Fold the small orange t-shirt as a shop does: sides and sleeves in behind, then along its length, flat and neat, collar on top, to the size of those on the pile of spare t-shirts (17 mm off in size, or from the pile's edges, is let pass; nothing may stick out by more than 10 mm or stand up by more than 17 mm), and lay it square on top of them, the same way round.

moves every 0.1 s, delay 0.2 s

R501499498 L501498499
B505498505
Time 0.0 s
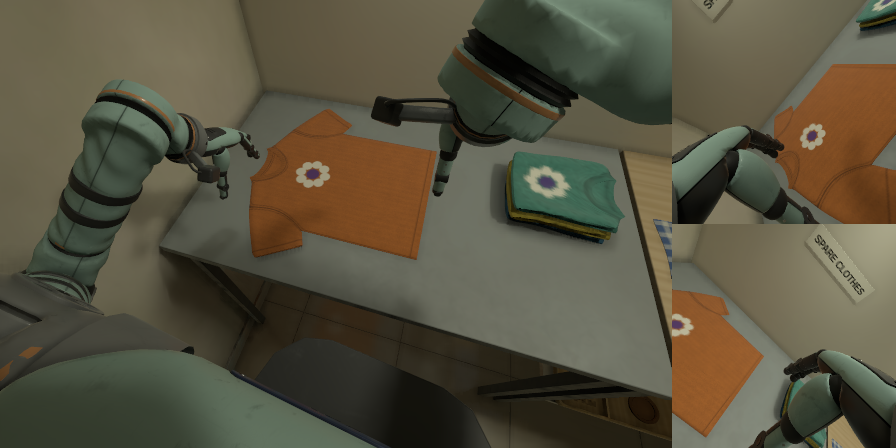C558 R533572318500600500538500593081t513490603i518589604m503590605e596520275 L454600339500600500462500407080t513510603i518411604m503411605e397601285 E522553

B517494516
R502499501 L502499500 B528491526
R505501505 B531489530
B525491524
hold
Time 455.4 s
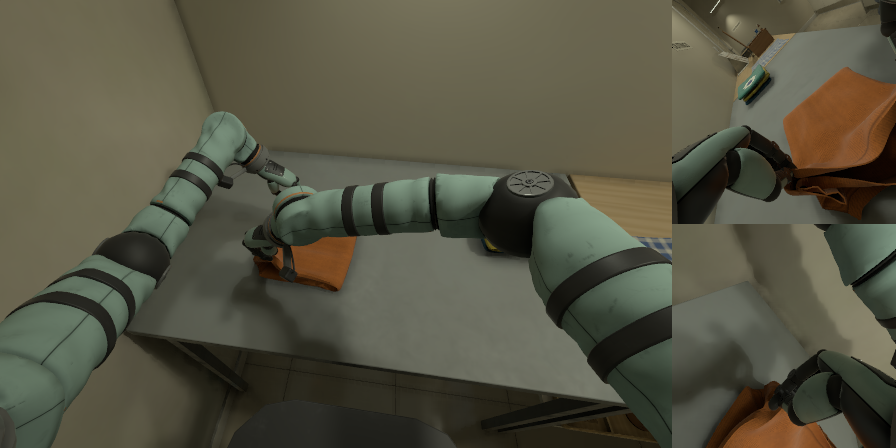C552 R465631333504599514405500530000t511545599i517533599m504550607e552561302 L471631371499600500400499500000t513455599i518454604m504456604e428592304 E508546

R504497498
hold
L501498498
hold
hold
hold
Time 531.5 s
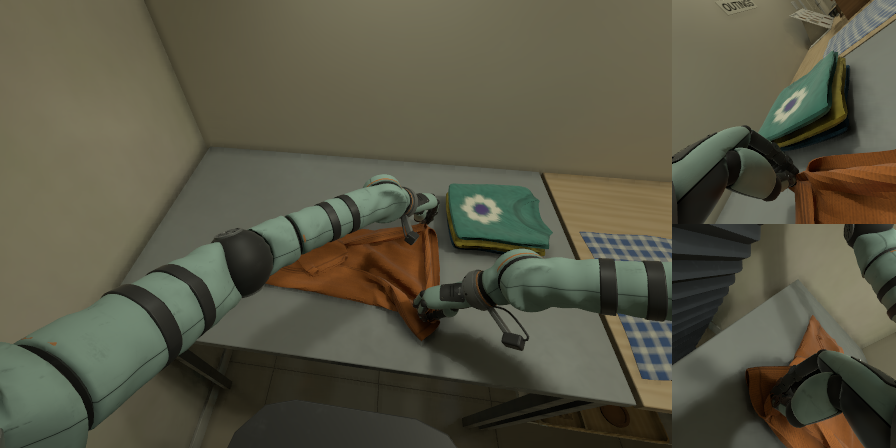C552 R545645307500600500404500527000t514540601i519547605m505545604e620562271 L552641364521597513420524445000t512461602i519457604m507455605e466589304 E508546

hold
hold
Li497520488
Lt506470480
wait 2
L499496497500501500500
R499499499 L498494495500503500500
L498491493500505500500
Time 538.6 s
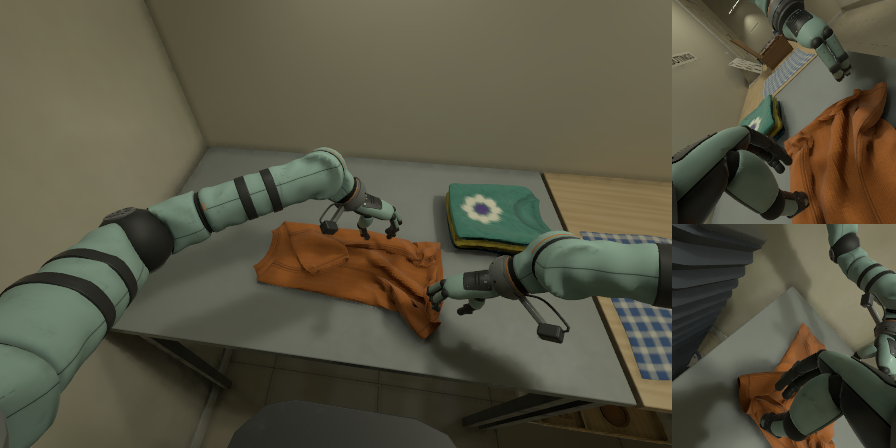C552 R551631305500600500404500527028t513519605i518559605m504559606e626552264 L517628345506600501401506491034t513484604i518437605m504437605e426584309 E508546

R503495496 L470500501499501502500t500502500i500499500
R503495496 L470500502500502502500m500499500
R503495496 L470500501500502503500i500498500m500499500
R503495496 L471500501m500499500
R504496495 L472500501499501502500i500499500
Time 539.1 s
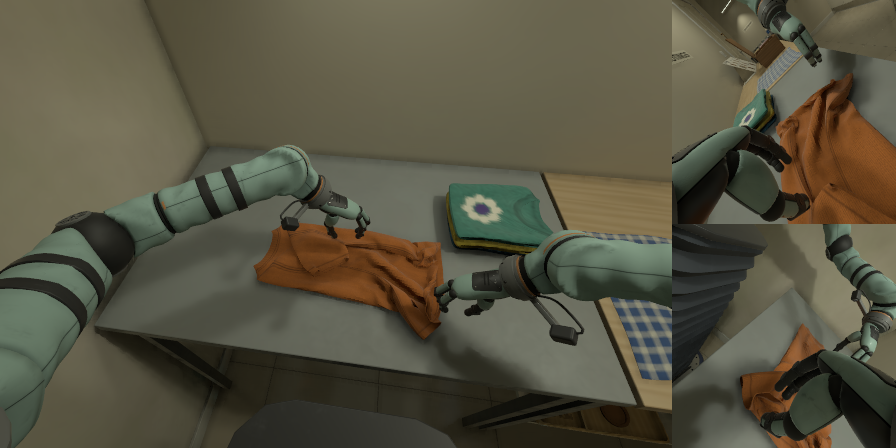C552 R553629304500600500404500527026t513520605i518559605m504559606e627550261 L501629346503600500400503494037t512486604i518436605m503436605e415582306 E508546

R504496495 L472503501499502502500
R504496495 L474506502500502501500
R504496495 L475510502
R504497495 L477513501500501500500
R503497495 L481513500500502500500
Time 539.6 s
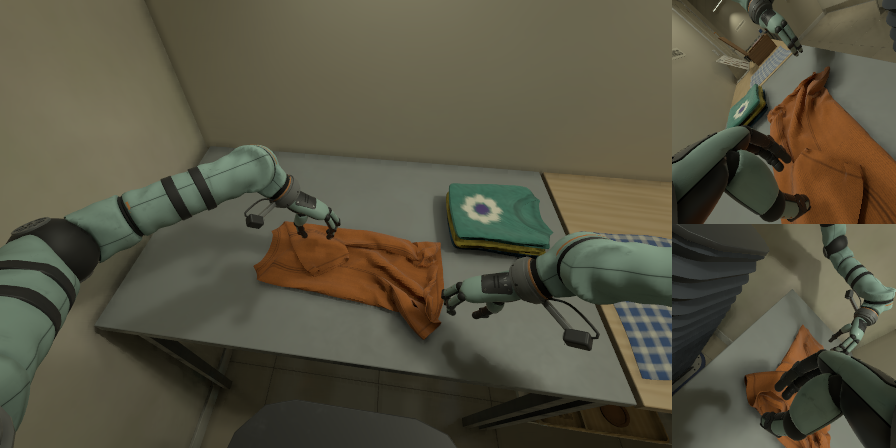C552 R556627302500600500404500527026t513520605i518559605m504559606e629548258 L486631347500600500400500497039t512486604i518435605m503435605e406582301 E508546

R502497496 L485510500
R502498497 L489507500
L493504500
hold
hold
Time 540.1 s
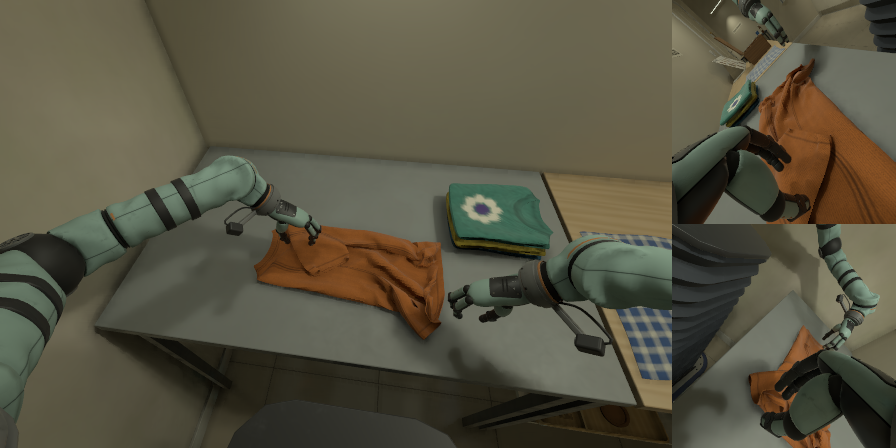C552 R557626300500600500404500527026t513520605i518559605m504559606e630548256 L477637347500600500400500499039t512486604i518435605m503435605e403584298 E508546

L499499499
hold
hold
hold
L501499499
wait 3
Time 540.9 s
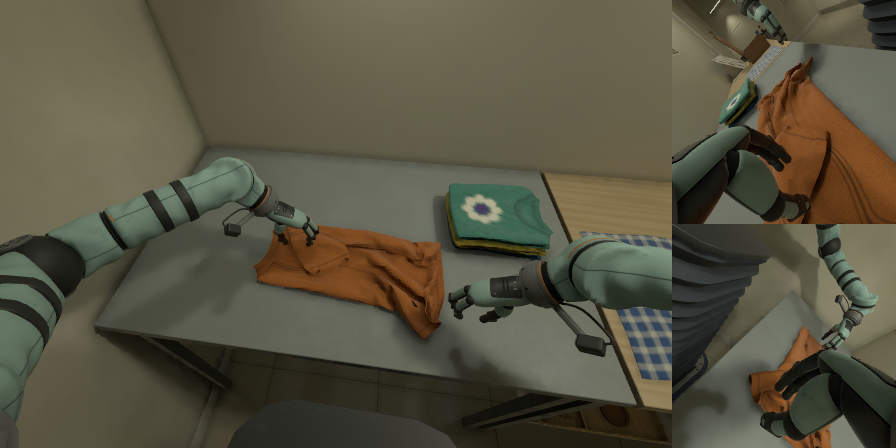C552 R557627300500600500404500527026t513520605i518559605m504559606e630548256 L477638347500600500400500499039t512486604i518435605m503435605e403585298 E508546

L500500499
L500502499
L501505499
L501507499500501500500
L502509499
L502510499
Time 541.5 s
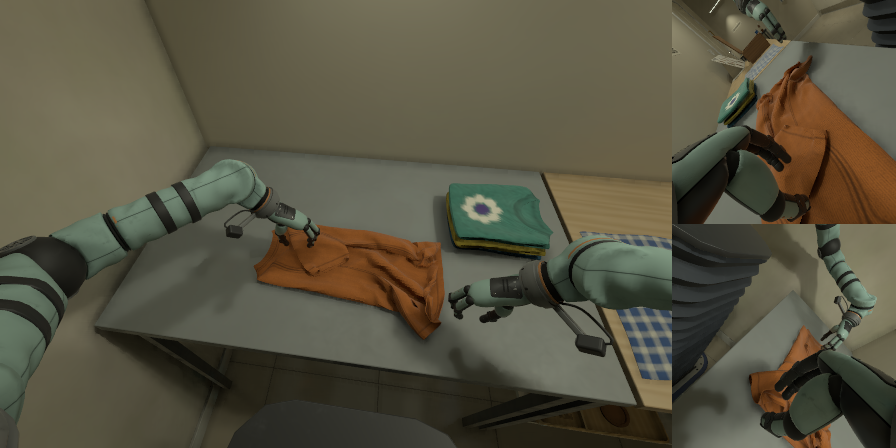C552 R557627300500600500404500527026t513520605i518559605m504559606e630548256 L477640348500600500400500499039t512486604i518435605m503435605e404586298 E508546

L501508499
L501506499
L501504499
L500503499501500500500
hold
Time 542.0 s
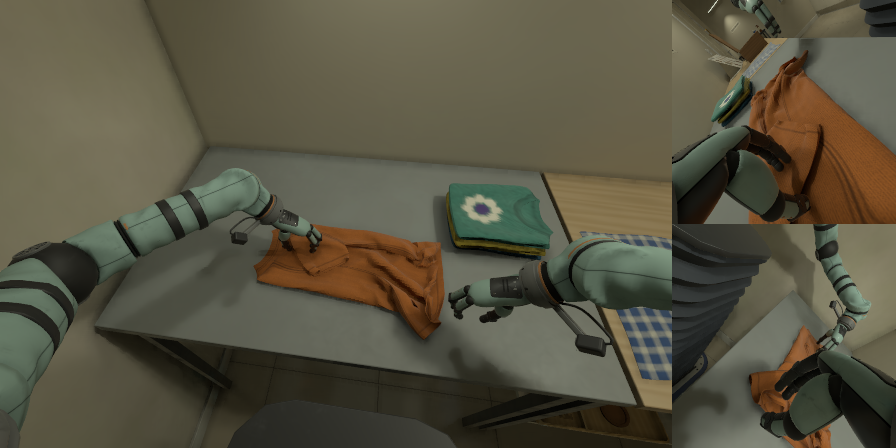C552 R557627300500600500404500527026t513520605i518559605m504559606e630548256 L478645348500600499400500500039t512486604i518435605m503435605e406589298 E508546

hold
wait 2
L500499499
L500500499m500499500
L500501499
L499502499
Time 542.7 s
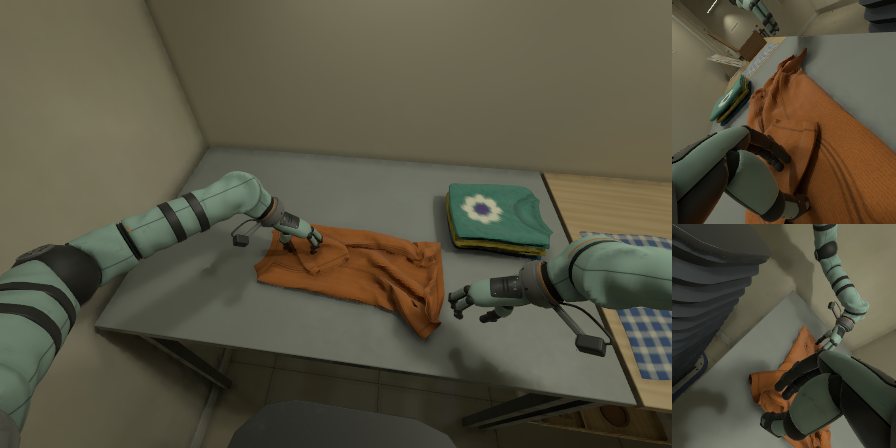C552 R557627300500600500404500527026t513520605i518559605m504559606e630548256 L478646348500600500400500500039t512486604i518435605m503435605e407589297 E508546

L499502499
Lm500499501
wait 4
L498502499
L496502500
L493501500
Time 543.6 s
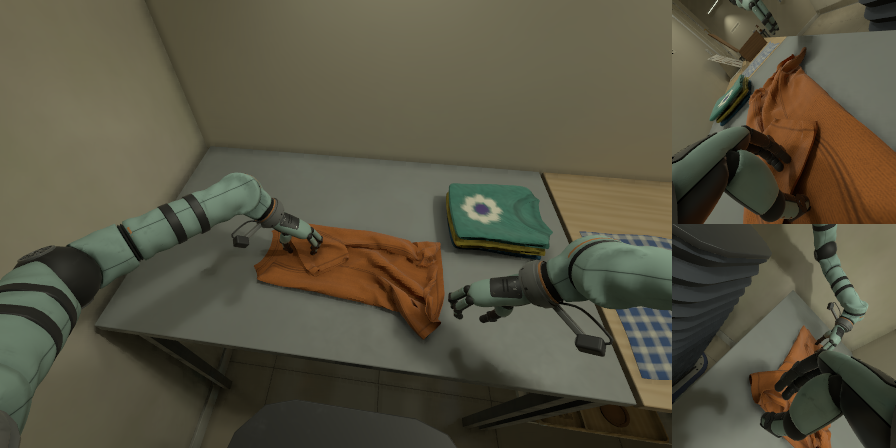C551 R557627300500600500404500527026t513520605i518559605m504559606e630548256 L478647348501600500400501500039t512486604i518435605m503435605e407590297 E508546

L491502501i499500500
L489502501
L487502501i499501500
L487502501m500501500
L487502501i500502500
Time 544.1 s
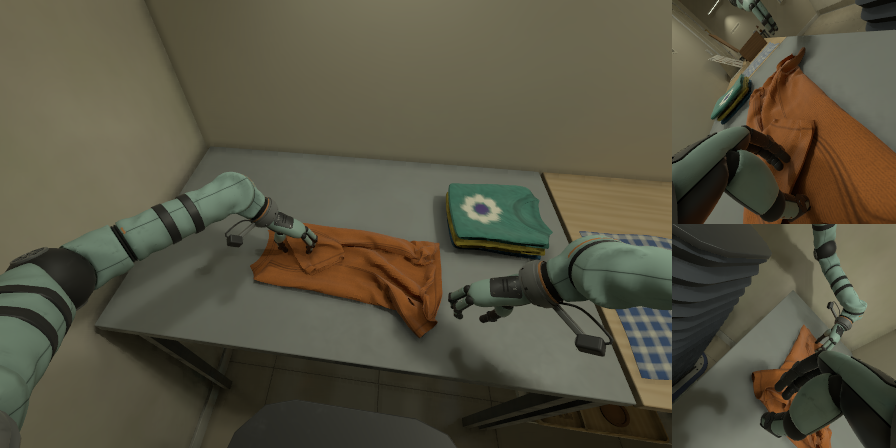C551 R557627301500600500404500527026t513520605i518559605m504559606e630548256 L474647349501600500400501500040t512486604i517433605m503433605e404589296 E508546

L487502501
L487502501i500503500m500501501
L488502501
L489502501m500502501
L490502501t500501500m500502500
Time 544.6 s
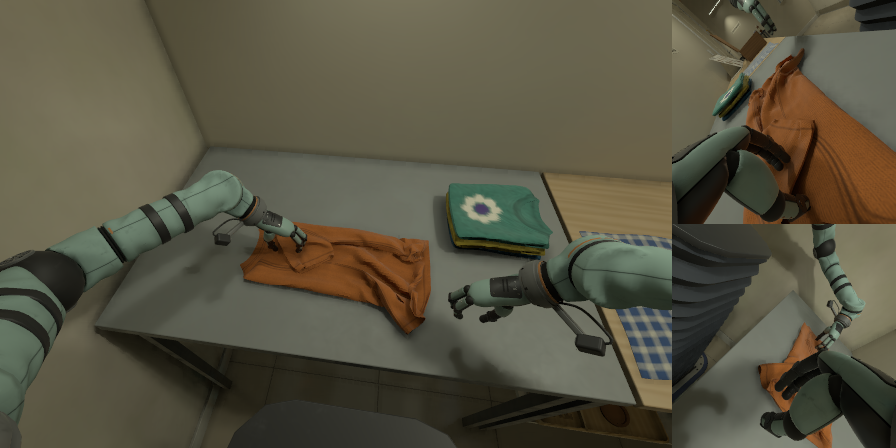C551 R557627301500600500404500527026t513520605i518559605m504559606e630548256 L468647350501600500400501500040t512486604i517434605m503434606e402588295 E508546

L491502501499500502500i501503500
L493502500
hold
L497502499
hold
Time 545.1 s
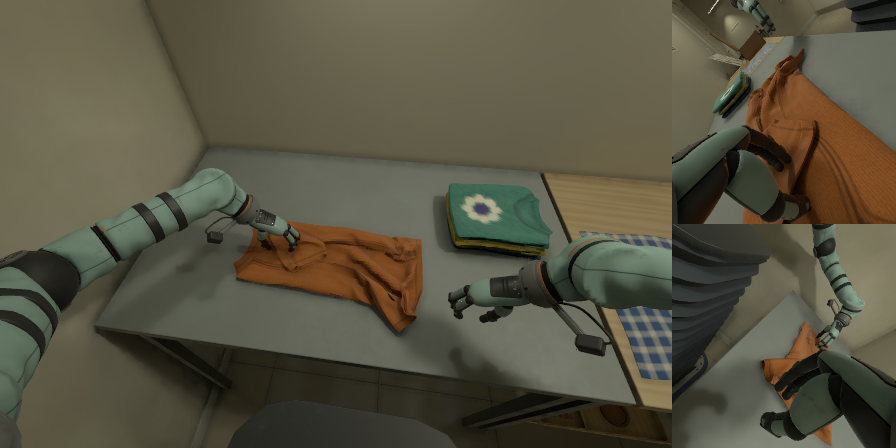C551 R557627301500600500404500527026t513520605i518559605m504559606e630548256 L465647350500600500400500500039t512487604i518435605m503435605e401588295 E508546

hold
R499498501499503500500t500499500i500501500m500501500 Li500501499
R498498503499505500500t500498500i500502500m500502500 Lm500500501
R496499506500508500500
R496499509501511500500t500498500i500502500m500502500e497499506
R495499510500513500500t500497500i500502500m500502500e497499507
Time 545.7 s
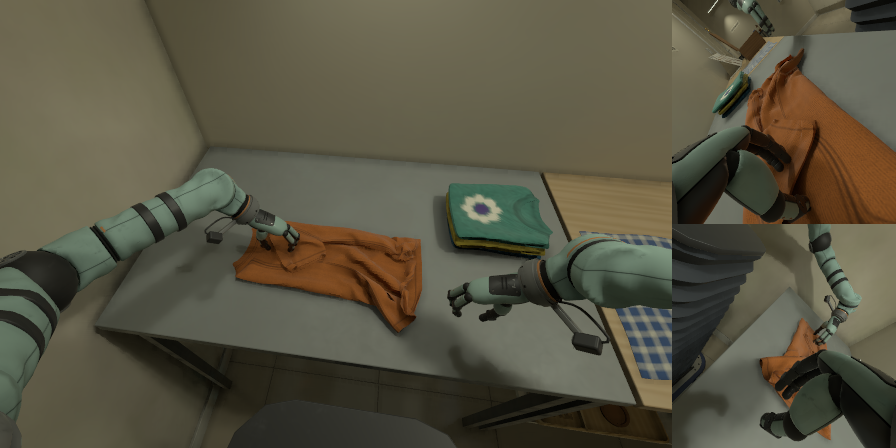C551 R557627302500600499406500534029t513519605i518560605m504560606e629548257 L465647350500600500400500500039t512487604i518435605m503435605e401588295 E508546

R494499511500515500500t500498500i500502500e497503507
R494500512500516500500t500497500i500503500m500503500e497507507 Li499500501m500499500
R494500512500516500500i500502500
R494499512500516500500t500496500i500504500m500504500
R493499511501516500500t500498500i500502500m500502500
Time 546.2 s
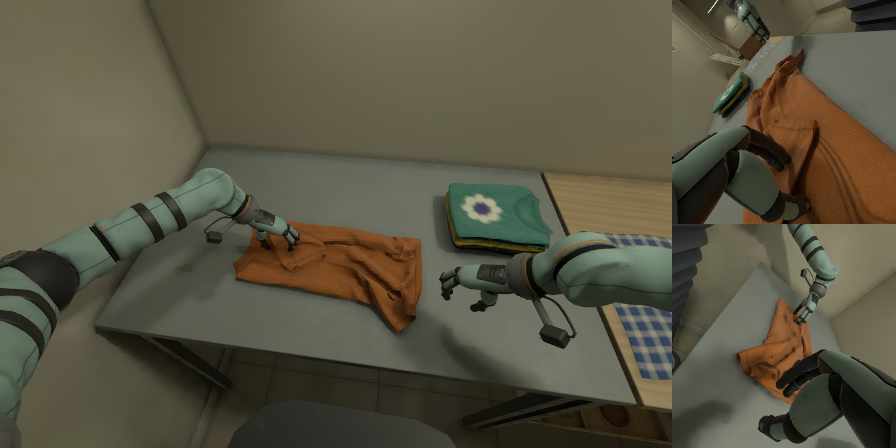C552 R554627309500600499419501559036t513515605i518564605m504564606e628549261 L465647350500600500400500500039t512487604i518435605m503435605e401588295 E508546

R493500510501516500500t500496500i500504500m500504500
R493500510500517500500t500498500i500501500m500501500 Li500499500
R493500510500517500500t500495500i500504500m500504500 L499502500
R493500510501516500500t500498500i500502500m500502500
R492500509501516500500t500496500i500504500m500504500
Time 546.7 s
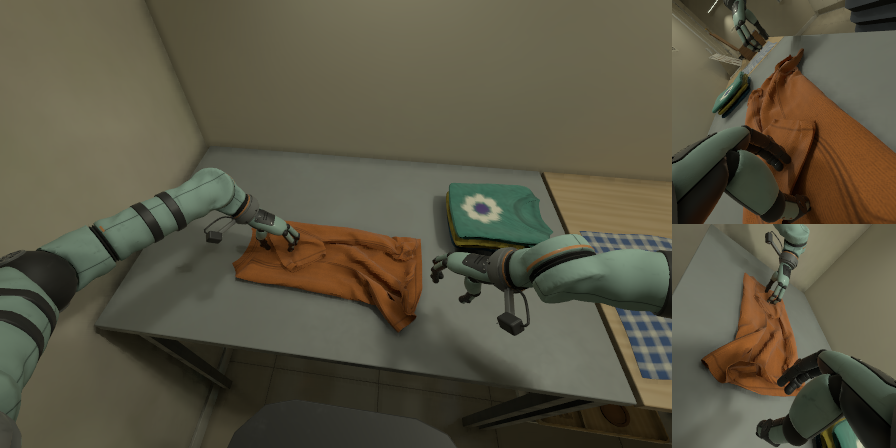C552 R551627315500600499441501581043t512511605i518567605m504567606e626557264 L465647350500600500400500500040t512487604i518435605m503434605e401588295 E508546

R492501509500516500500t500498500i500502500m500502500
R492502509500516500500t500496500i500504500m500504500 Lm501500501
R492502508501516499500t500498500i500502500m500502500
R492502508501516499500t500496500i500504500m500504500
R492503508500516500500i500502500
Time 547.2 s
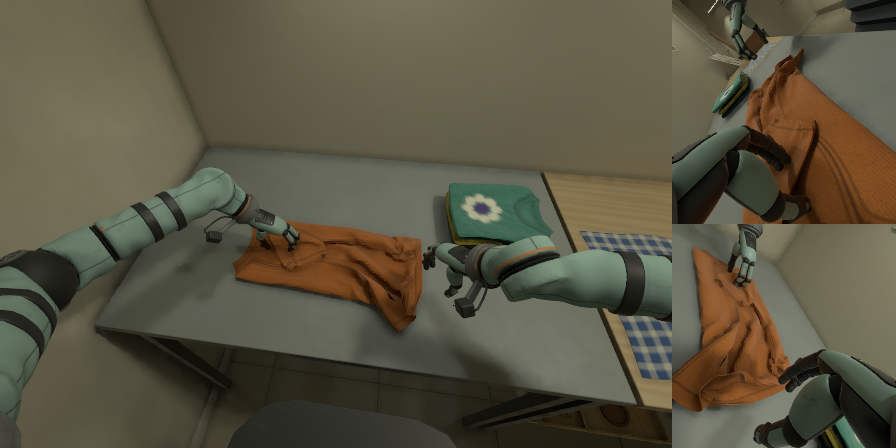C552 R546629320500600500468500595052t512507605i518572605m504572606e621566270 L465647350500600500400500500040t512487604i518435605m504434605e401588295 E508546

R492504507500516500500t500496500i500504500m500504500
R492504507500516500500
R492504507500516499500t500496500i500504500m500503500e483510515 Lm500501500
R491504507500516499500m500503500
R492504507501515500500t500496500i500503500m500503500
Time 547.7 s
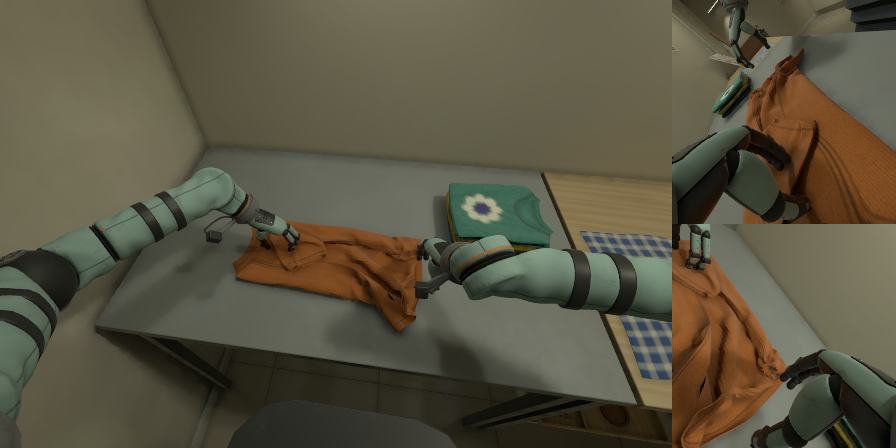C552 R542632324500600499499501600061t512503605i518577605m503576606e612573277 L465647350500600500400500500040t512487604i518435605m504434605e401588295 E508546

R493504506501514500500i500503500m500503500 Lm499500501
R493503504500512499500
R494503503500509499500t500498500
R496502503500507500500
R498501501500505500500
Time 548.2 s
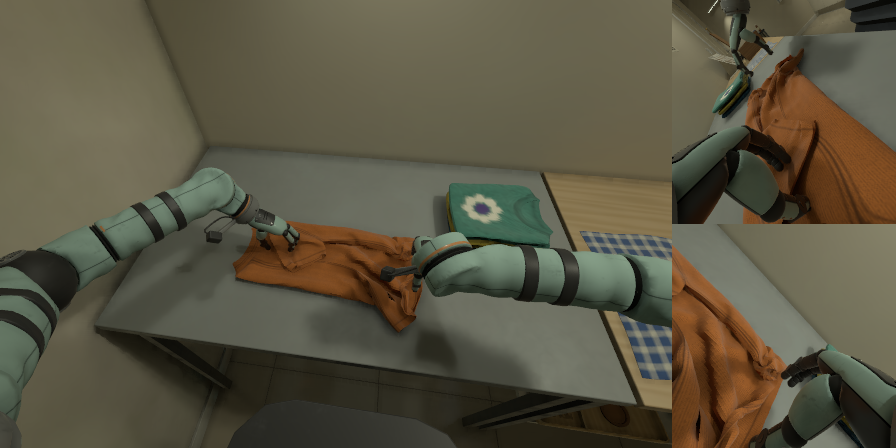C552 R539634328500600499523501597069t512498605i518580606m503580606e604578282 L465647350500600500400500500039t512487604i518435605m503434605e401588295 E508546

hold
hold
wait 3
R501499500
hold
hold
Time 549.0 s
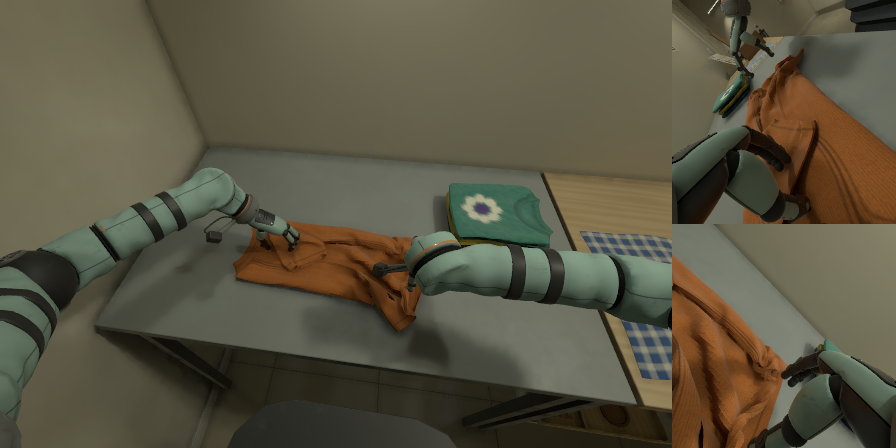C552 R538635328500600499527501596070t512497605i518580606m503580606e602579283 L465647350500600500400500500040t512487604i518435605m503434605e401588295 E508546

hold
R497499500
R494500500500499500500 Lm500501500
R491502499500498500500t501504501i500498501m500499500
R489503498501498500500t501501500i500499500m500500499
R487504498501498500500t501504500i500497500m500499499
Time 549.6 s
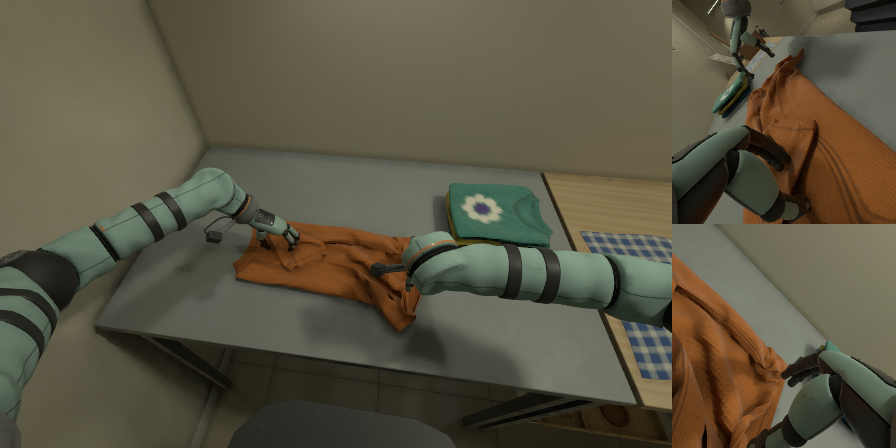C552 R536636328500600499526501597070t512498605i518580606m503580606e601580284 L465647350500600500400500500039t512487604i518435605m503435605e401588295 E508546

R487506499500497500500t500499499i500501499m500500499
R489506499500497500500t500503500i500499500m500499500
R493506499500497500500t500498500i500502500m500501501 Lm501500501
R497507498
R499508499m500501500
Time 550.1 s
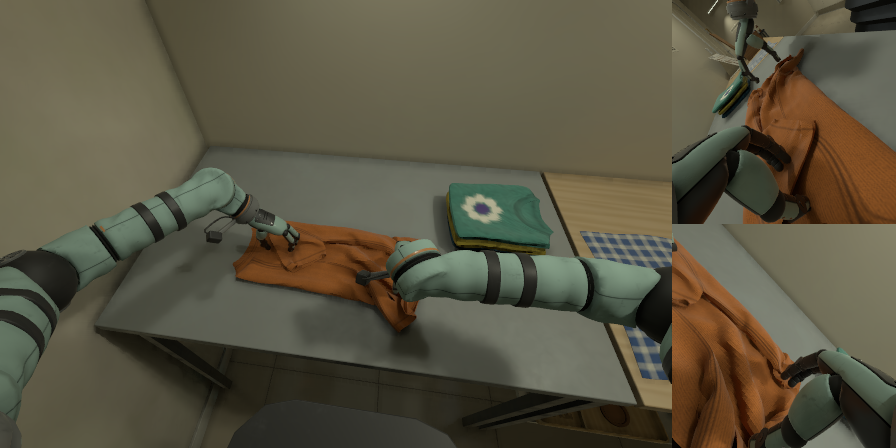C552 R530639328500600500521500598066t513501605i518579606m503579605e597583285 L465647350500600500400500500039t512487604i518435605m503435605e401588295 E508546

R501509499e500501499
R502509499
R502507499
R502506499
R502504499 Lm499500500
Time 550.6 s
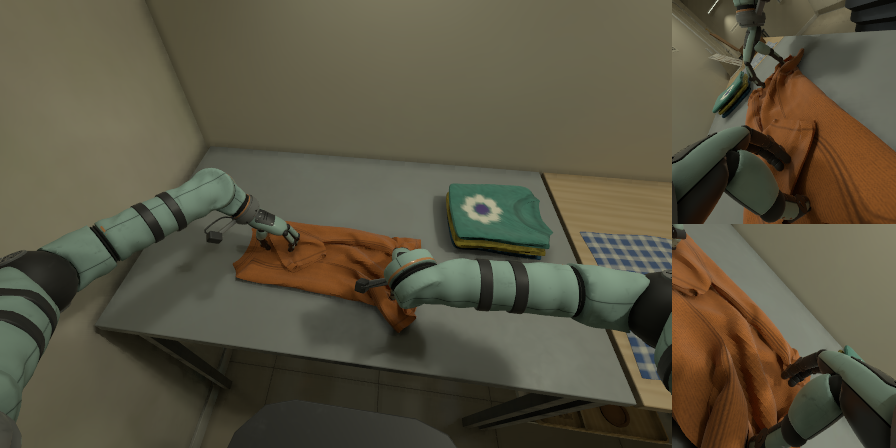C551 R530645328500600500521500598069t513498605i518580606m503580605e596585284 L465647350500600500400500500039t512487604i518435605m504435605e401588295 E508546

R503501498
R505500498
R507500498 Lm500500501
R508499497
R509499497
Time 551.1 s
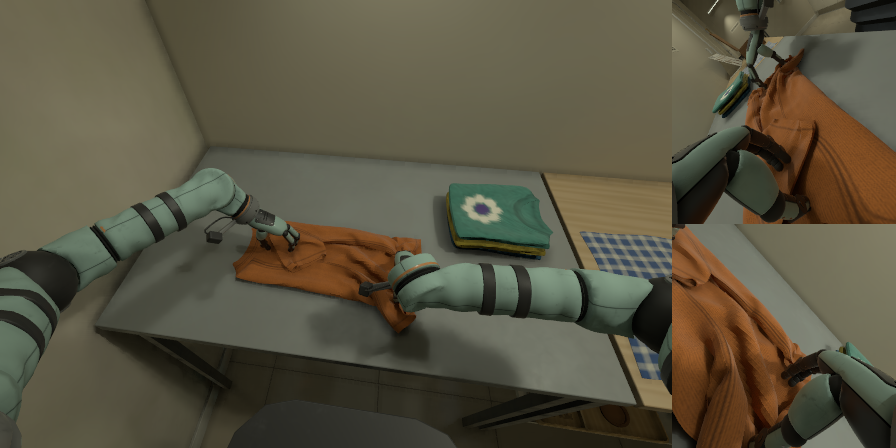C551 R533646327500600500521500598069t513498605i518580606m503580605e598585283 L465647350500600500400500500040t512487604i518434605m503434605e401588295 E508546

R510499497t500503500i500498500m500498500
R509499497t500508501i500495501m500497500
R509499498t500513501i500492501m500495500
R510499498t500509500i500494500
R510499497t500503500i500498500
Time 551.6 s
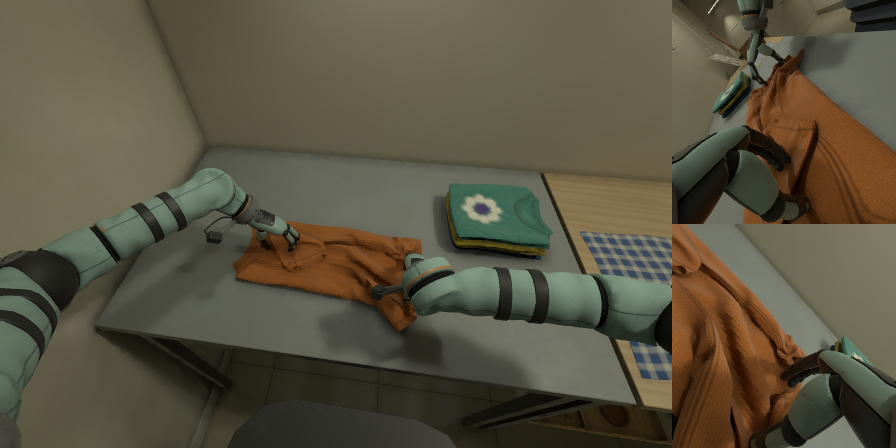C551 R538646326500600500521500598059t513505605i518576606m503577605e602584280 L465647350500600500400500500040t512487604i518435605m503434605e401588295 E508546

R510499497t500499499i500500499m500498500
R510499497i500500499m500497500
R510499498t500498499i500500499m500498500
R509499498t499500500i500499500m500497500e507494497
R508498498e507494498
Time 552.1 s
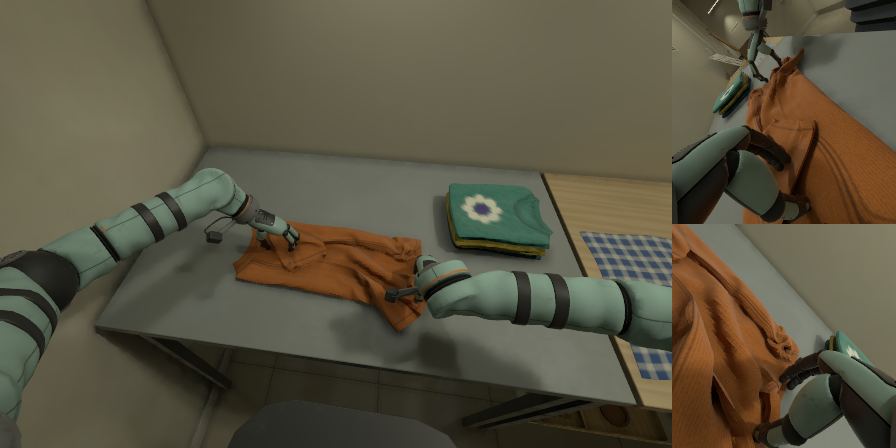C551 R543646325500600500521500598053t513508605i518573605m504573605e607583277 L465647350500600500400500500040t512487604i518435605m503435605e401588295 E508546

R506498499t500498500i500501500m500500501e505496498
R504498499t500497500m500502500
R503494499t500493500i500506500m500506500
R503491499t500496500i500502500m500503500
R503488499t500496500i500503500m500503500
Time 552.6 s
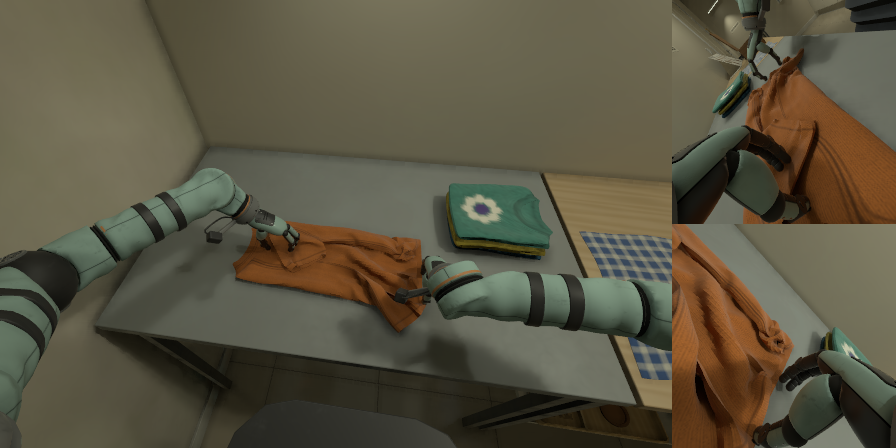C551 R546645324500600500521500598057t513505605i518574605m504574605e609581276 L465647350500600500400500500039t512487604i518435605m503435605e401588295 E508546

R502486500t500499500
R501487500i500501500
R500489500
R500492500t500504500i500497500m500498500
R500494500t500501500i500499500m500499500
